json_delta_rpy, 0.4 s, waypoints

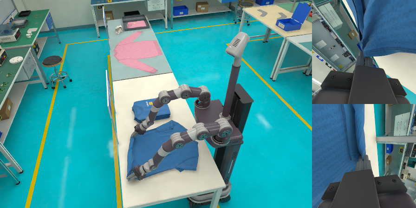R 669 -210 43, 73 -1 -68, 68 -1 73, 4. L 745 206 55, 84 1 -54, -43 63 -65, 7. Base. Camera 650 1102 1536, -12 -74 -66, -98 19 -4

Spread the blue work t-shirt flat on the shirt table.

{"right": {"position": {"x": 8.5, "y": -0.5, "z": -5.3}, "rotation": {"roll": -0.1, "pitch": 1.6, "yaw": 0.0}, "grip": 0.00}, "left": {"position": {"x": 6.3, "y": 1.3, "z": -2.6}, "rotation": {"roll": -1.0, "pitch": 0.5, "yaw": 1.0}, "grip": 0.06}, "base": {"forward": -0.1, "left": 0.0, "turn_left": 0.0}}
